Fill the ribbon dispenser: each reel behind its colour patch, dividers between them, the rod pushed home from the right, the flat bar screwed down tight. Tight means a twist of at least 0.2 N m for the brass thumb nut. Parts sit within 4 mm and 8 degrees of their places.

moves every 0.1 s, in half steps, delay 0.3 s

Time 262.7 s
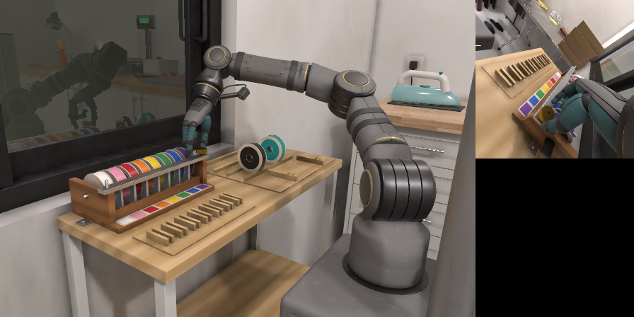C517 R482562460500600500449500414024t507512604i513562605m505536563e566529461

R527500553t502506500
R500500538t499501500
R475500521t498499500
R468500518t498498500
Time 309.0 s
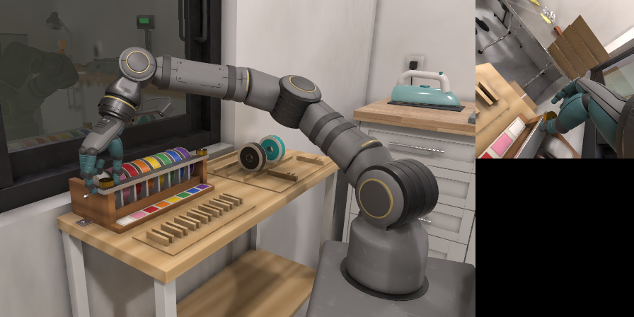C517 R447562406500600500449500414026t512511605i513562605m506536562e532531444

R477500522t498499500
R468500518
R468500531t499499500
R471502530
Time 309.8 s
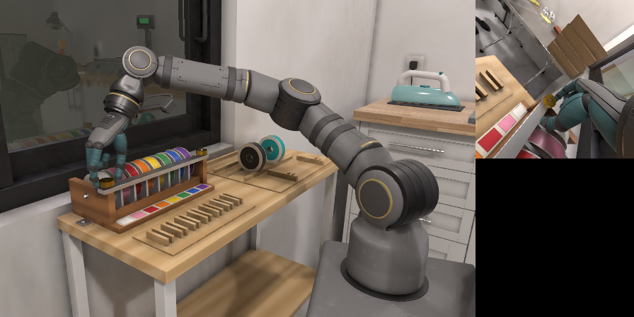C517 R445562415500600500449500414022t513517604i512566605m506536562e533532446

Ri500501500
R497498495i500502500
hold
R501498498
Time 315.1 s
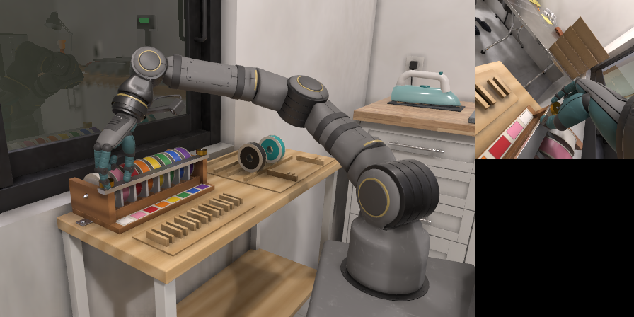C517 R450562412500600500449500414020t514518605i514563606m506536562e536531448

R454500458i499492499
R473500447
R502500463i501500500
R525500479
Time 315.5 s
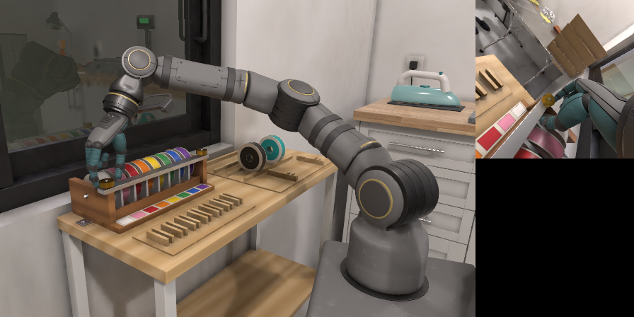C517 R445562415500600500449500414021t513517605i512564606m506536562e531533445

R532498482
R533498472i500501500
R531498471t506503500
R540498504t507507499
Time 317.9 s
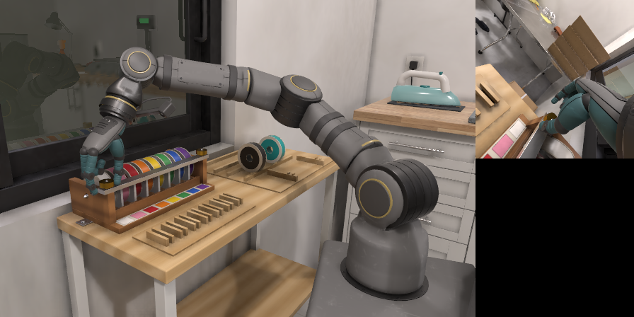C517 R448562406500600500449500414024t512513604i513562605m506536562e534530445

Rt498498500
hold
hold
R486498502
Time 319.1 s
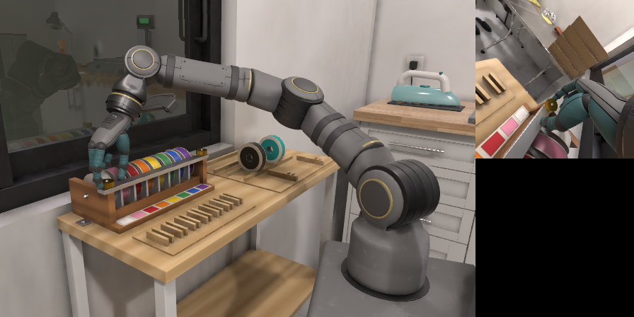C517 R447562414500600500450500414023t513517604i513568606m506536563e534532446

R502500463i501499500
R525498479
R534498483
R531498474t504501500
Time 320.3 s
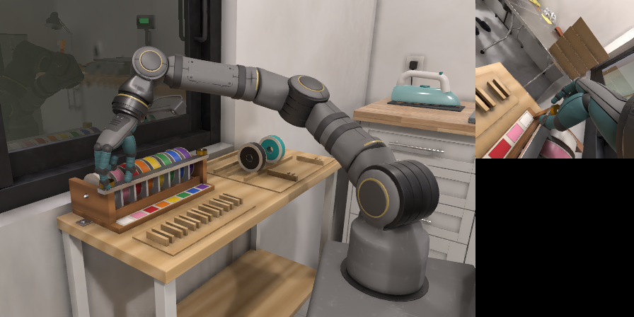C517 R451562411500600500449500414019t516518604i513562605m506536562e537531448

R468502533i498498500
R461500497i499494499
R455500457i500493499
R474500446
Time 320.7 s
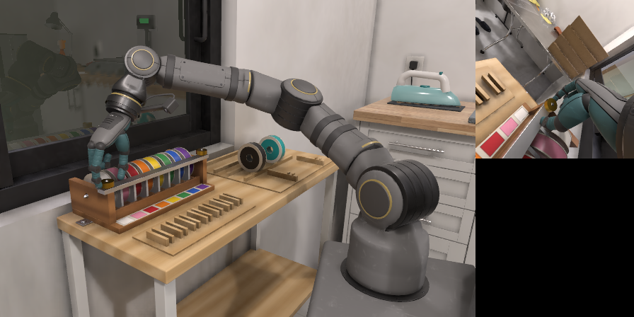C517 R447562414500600500449500414023t513517604i513568606m506536562e534533446

R502500463i500499500
R525498479i500501500
R534498483
R533498472
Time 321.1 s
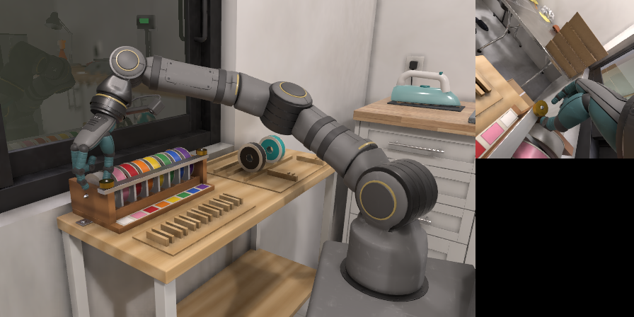C517 R441562409500600500449500414020t513516604i512561605m506536562e528534442

R532498469t508502501i500500501
R540498504t508506501
R546498542t507509500
R527498555
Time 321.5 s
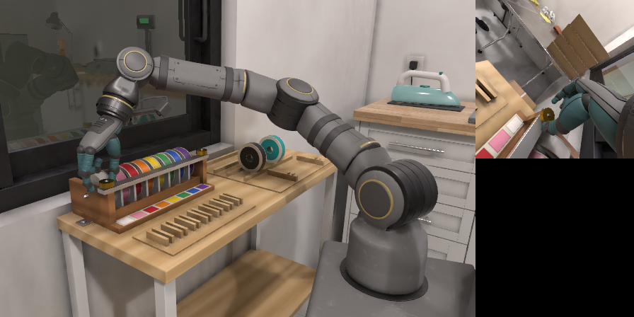C517 R446562407500600500449500414027t509510604i512562605m506536562e532531445

R500498538t499501500
R475500521
R468500518t498499500
R468500531i499499499
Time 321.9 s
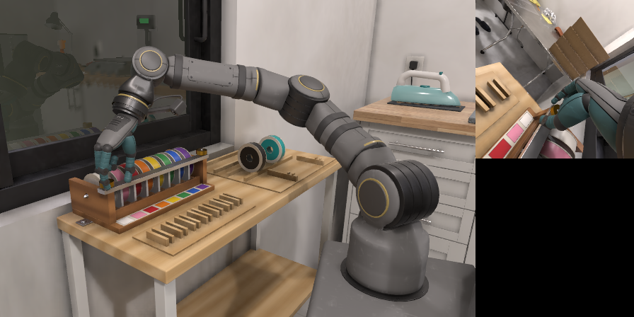C517 R451562411500600500449500414019t515518605i512562606m506536562e537531448

R467502535
R461502497i499493499
R455500457i500493499
R474500446
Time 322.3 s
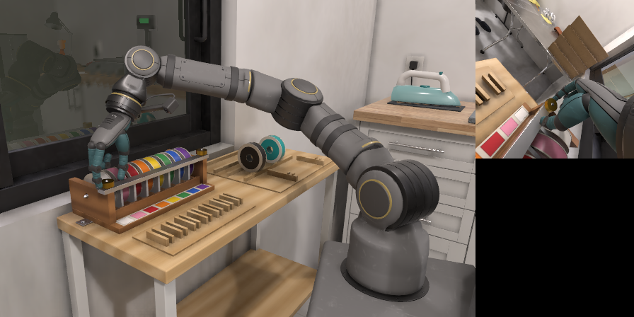C517 R447562414500600500449500414023t513517605i513568606m506536563e534532446

R500500462i500499500
R523498480i500501501
R532498482
R533498472
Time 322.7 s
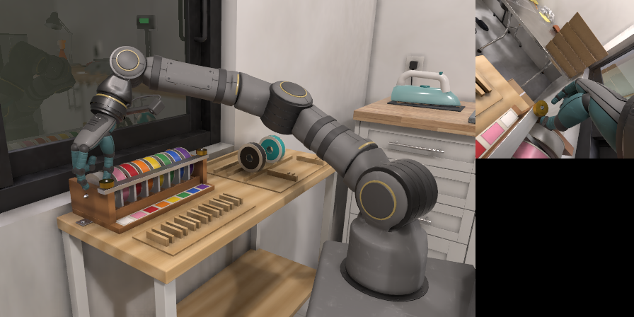C517 R441562409500600500449500414019t513517605i512561605m506536562e528533442

R532498469t508501500
R544498502t513503501
R547498540t511509500
R529498554
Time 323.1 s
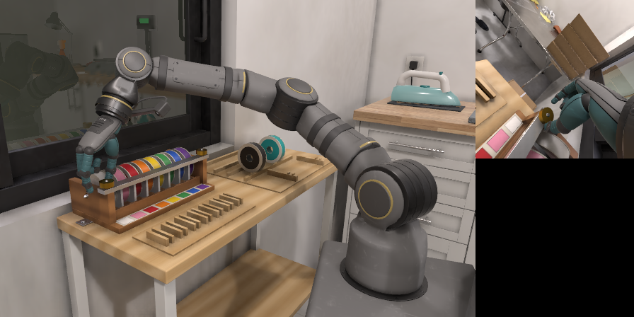C517 R445562407500600500449500414025t504511604i512562606m506536562e531532444

R499498540t499501500
R477498522t497499500
R468500518
R468500531i499499499
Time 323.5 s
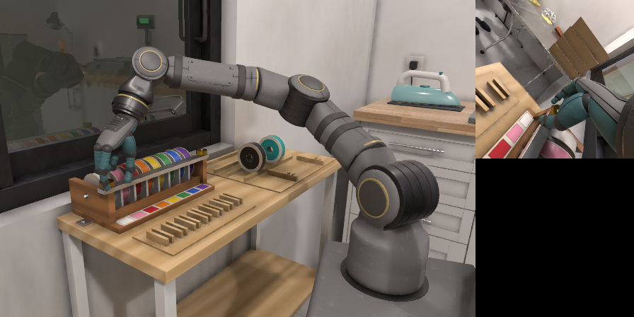C517 R451562411500600500449500414019t516518604i512562606m506536562e537531448

R465502534
R461502497i499493499
R455500457i500493499
R474500446
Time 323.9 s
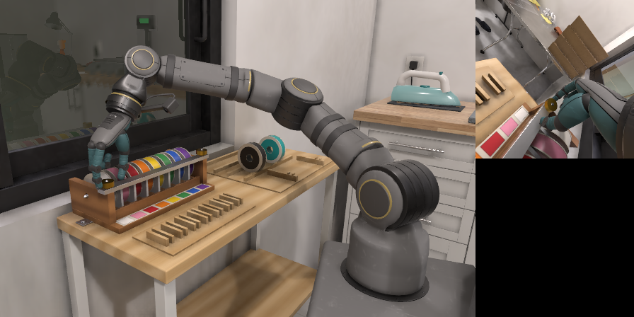C517 R447562414500600500450500414023t513517605i513568606m506536563e534532446

R502500463i500499500
R525498479i500501501
R534498483
R531498474i500501500
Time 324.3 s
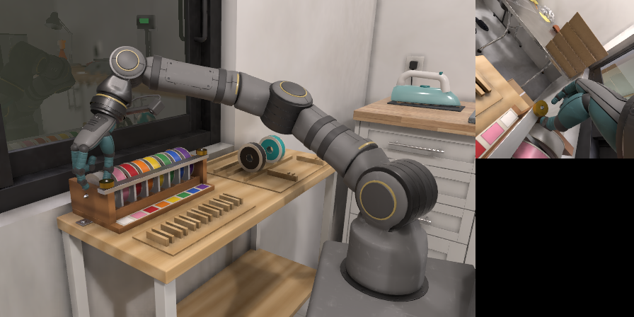C517 R441562409500600500449500414020t513516605i513561605m506536562e528533442

R531498471t508502501
R540498504t509506500
R546498542t508509500
R529500554t503506499
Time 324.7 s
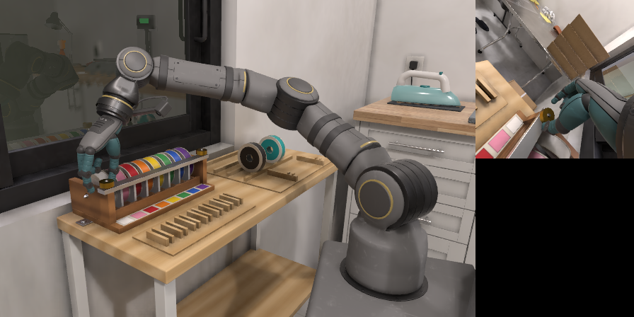C517 R446562407500600500449500414026t507511604i513562605m506536562e531532444

R500498538t499501500
R477498520t497499500
R468500518
R468500531i499499500
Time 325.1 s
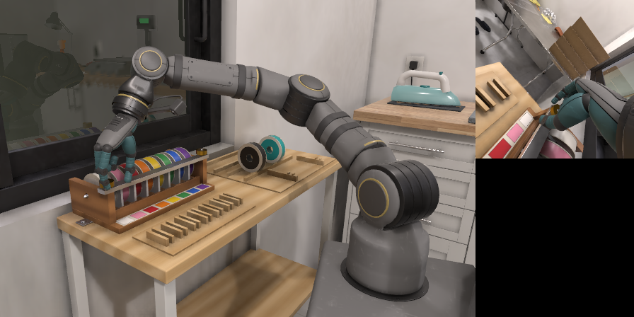C517 R451562412500600500449500414019t515518604i513563605m506536563e537531448

R468502533
R461502497i499493500
R453500457i500492500
R460500445
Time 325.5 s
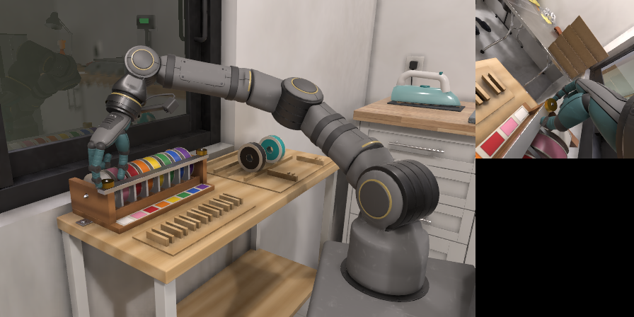C517 R447562414500600500449500414023t513517605i513568606m506536563e534532446

R474500462i500500499
Ri500501500
R497498495i500502500
hold
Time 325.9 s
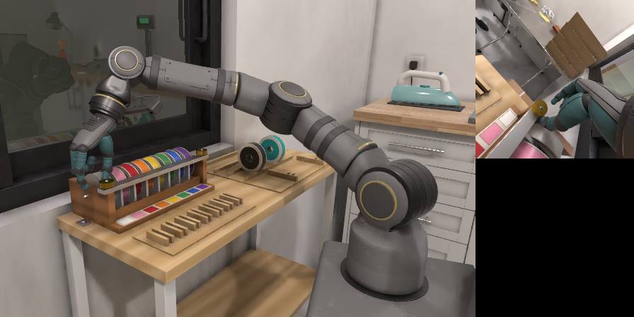C517 R440562409500600500449500414019t513517605i512560606m506536562e527533441

hold
R514500501
R527500501t501501500
R537500496
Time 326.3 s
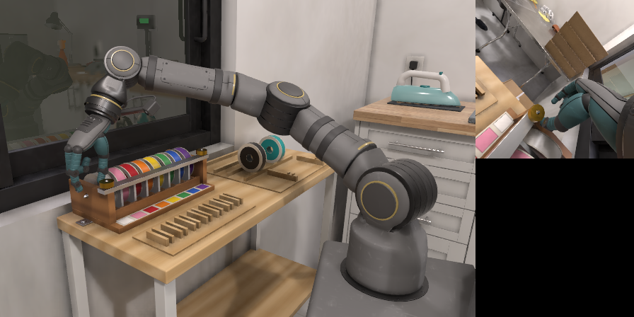C517 R440562408500600500449500414021t512516605i512562605m506536563e526533440

R538498487
R534498473t505501500
R534498471t509502500
R544498502t514504501
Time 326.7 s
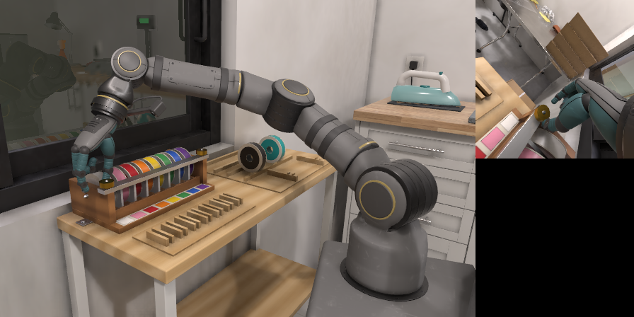C517 R443562408499600500449500414021t506516604i512562605m506536563e530532443

R547498540t512509500
R527500553t505506500
R499500540t498501500
R475500521t496499500
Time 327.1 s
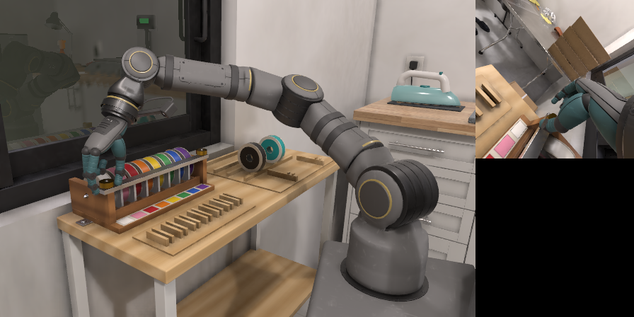C517 R448562406500600500449500414022t514515605i512562605m506536563e534531445

R468500518
R468500531
R469502532i499497499
R461500497i499493499
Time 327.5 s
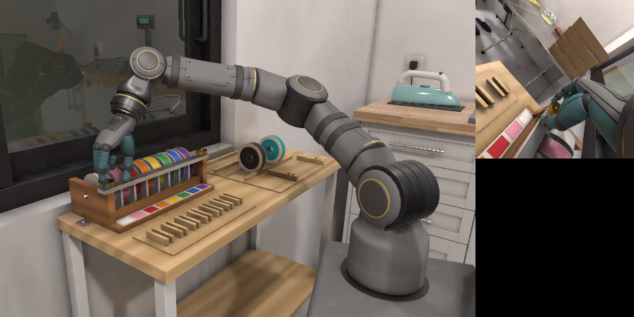C517 R449562412500600500450500414020t514517605i514563606m506536563e536531447

R455500457i500493499
R474500446
R500500462i500500501
R525498479i500501501
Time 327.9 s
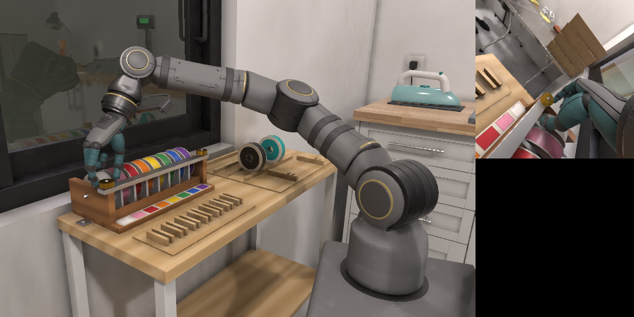C517 R444562414500600500449500414020t513517604i512563605m506536562e531533445

R531498487
R528498500
R520500513t508502501
R513498516t510504501
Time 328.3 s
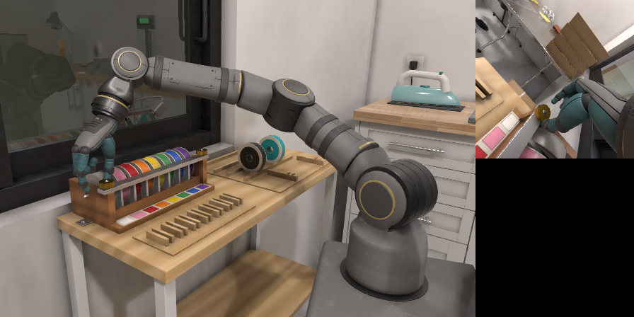C517 R443562409500600500449500414021t508516604i512562606m506536562e529532442

R504500514t506504500
hold
hold
hold
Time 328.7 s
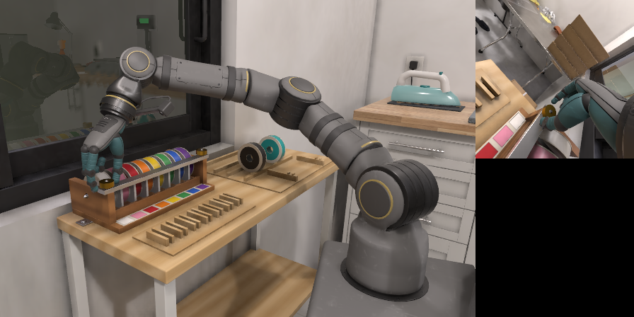C517 R446562410500600500449500414020t514517605i512562606m506536562e532532445

Rt499500500
hold
Rt498499500
hold
R500500500t498498500
Rt498498499
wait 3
R500500500500508500500t500500501
R500500500500514500500
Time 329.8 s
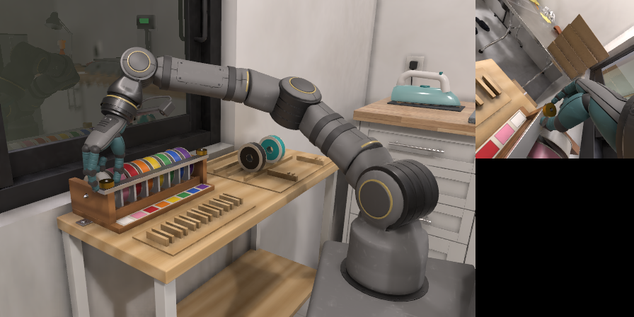C517 R446562410500600500449500414021t513516604i512562606m506536562e533532445

R502500501500514500500
R502500501t500501500
hold
hold
